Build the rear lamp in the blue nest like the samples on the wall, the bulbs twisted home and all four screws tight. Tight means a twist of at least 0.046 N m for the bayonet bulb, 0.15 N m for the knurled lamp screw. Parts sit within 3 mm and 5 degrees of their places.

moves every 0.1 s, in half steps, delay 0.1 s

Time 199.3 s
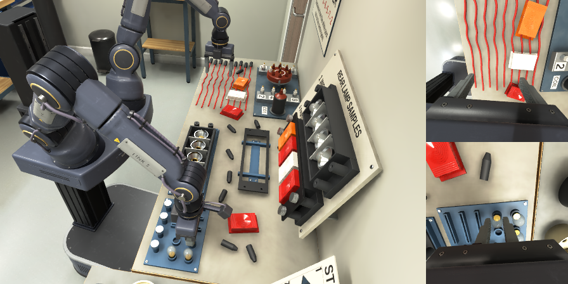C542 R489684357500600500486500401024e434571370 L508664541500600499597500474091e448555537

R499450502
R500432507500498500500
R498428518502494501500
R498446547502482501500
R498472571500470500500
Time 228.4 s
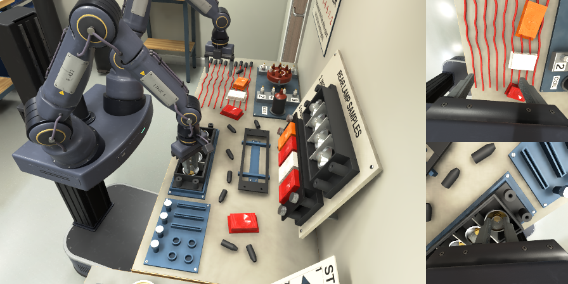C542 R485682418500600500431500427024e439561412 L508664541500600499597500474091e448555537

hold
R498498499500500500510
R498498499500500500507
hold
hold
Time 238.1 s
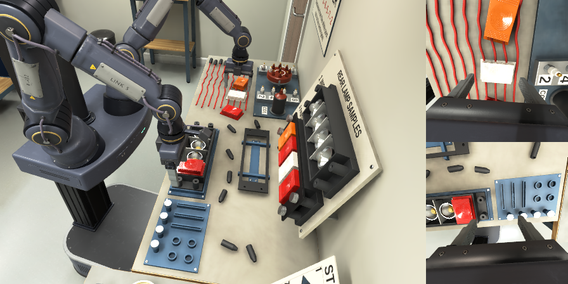C542 R478659388505600500485500401098e413552388 L530683540500600499597500474091e473570537

R472500395498500506500
R478506411499500504500 L498498499
R483520436501500506500
R488524463
R494512487
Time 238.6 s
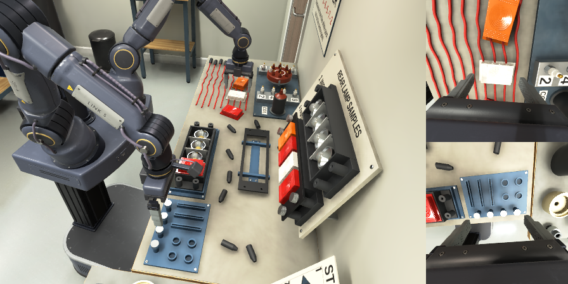C542 R473662366501600501485501401110e413554382 L530683540500600499597500474091e473570537

hold
hold
hold
L497516501
L496534502503500499500
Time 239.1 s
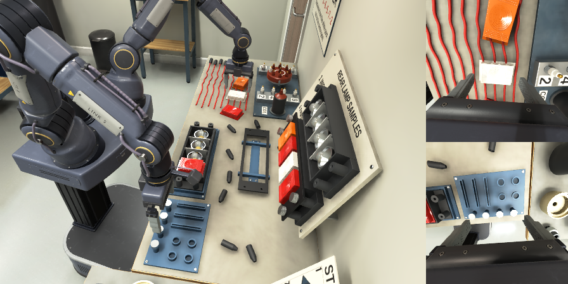C542 R472663364500600500485500401110e414554382 L530683540500600499597500474091e473570537

L498540503
L498532499
L498518499
L498506499
hold
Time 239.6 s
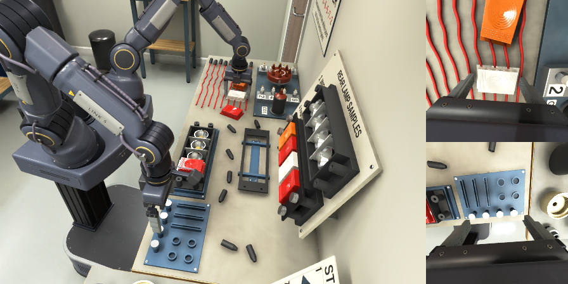C542 R472663364500600500485500401110e414554382 L530691540500600500597500474091e477574537

L497498501500500500460
L497498501500500500460
L498498499500500500460
L498498499
hold
L497498501500500500460
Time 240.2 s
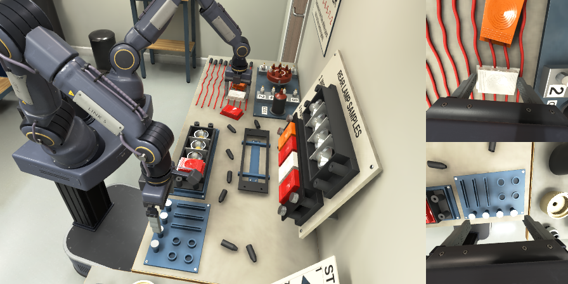C542 R472663364500600500485500401110e414554382 L530691540500600500597500475076e477574537

L498494499500500500490
L498470499500500500490
L498444499498500499490
L493428488
L488422475500500500500
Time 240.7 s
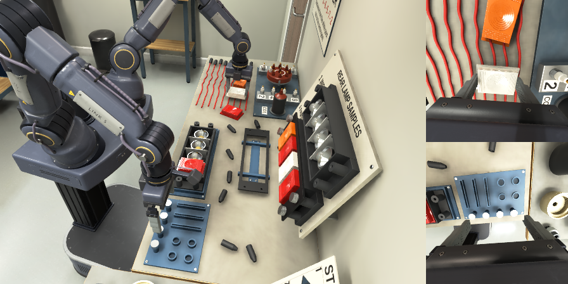C542 R472663364500600500485500401110e414554382 L529683540500600500597500475073e471569536

L478434447
L468450421500498500500
L461468404500496500500
L458482400
L458494400499498502500
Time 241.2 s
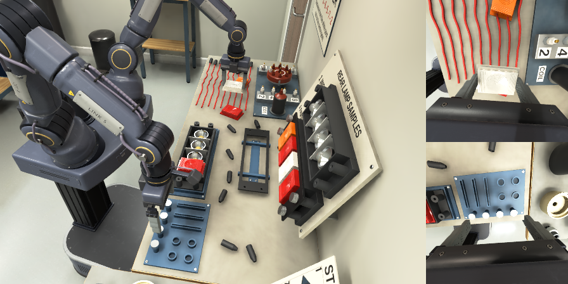C542 R472663364500600500485500401110e414554382 L523670523501600500597500476073e463560531

L458498397499496502500
L459498399500496500500
L459498399
L459500399500498500500
L458500397500496500500
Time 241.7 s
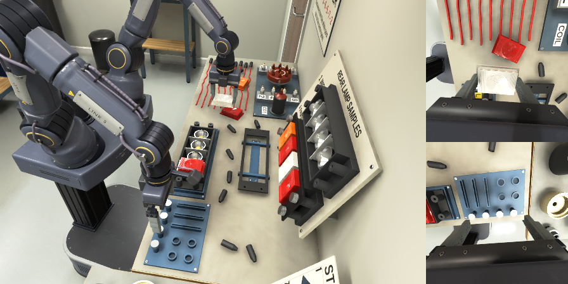C542 R472663364500600500485500401110e414554382 L512669495500600500598500478073e461557523

L457498399499496502500
L459498399497496501500
L458500400e505500441
L458498400500498500500
L458498397500496500500
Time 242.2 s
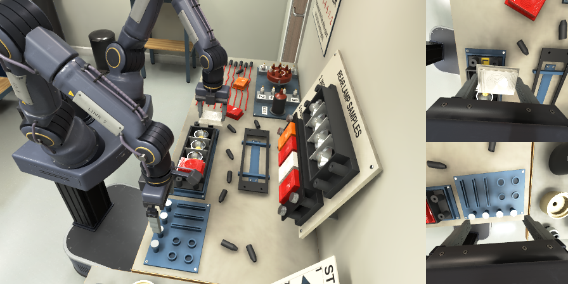C542 R472663364500600500485500401110e414554382 L501669467500600500598500482073e463556509

L459498396500496500500
L460500401
L461504407498498499500
L472516431
L482526459497498501500
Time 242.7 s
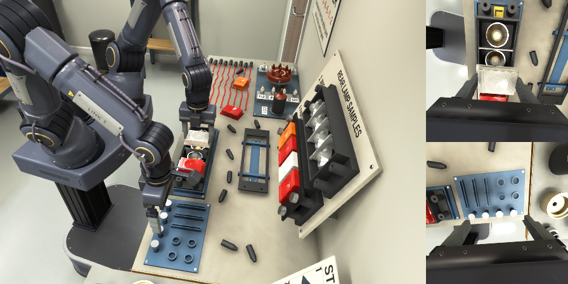C542 R472663364500600500485500401110e414554382 L490670439500600501599500485073e463559491

R499498502 L491518482
L498504496500500500500
hold
hold
hold
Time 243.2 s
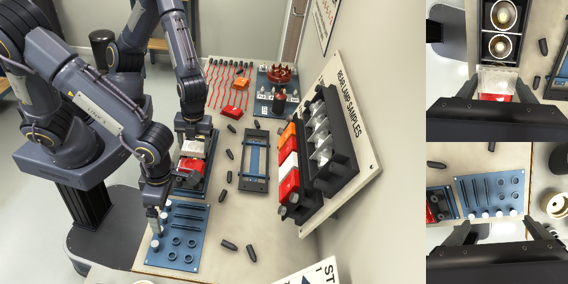C542 R472663364500600500485500401110e414554382 L487673433500600500599500485073e464561485

hold
L499498504
hold
L499500504
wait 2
L499498502
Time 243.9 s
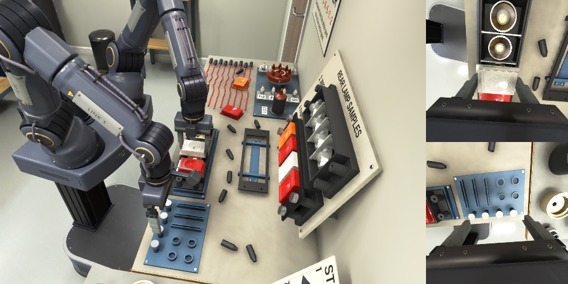C542 R472663364500600500485500401110e414554382 L487673433500600500599500485073e464561485

L499500502496500502500
L499504502490500508500
L497508501485500512500
L498508499485500512500
L499508502
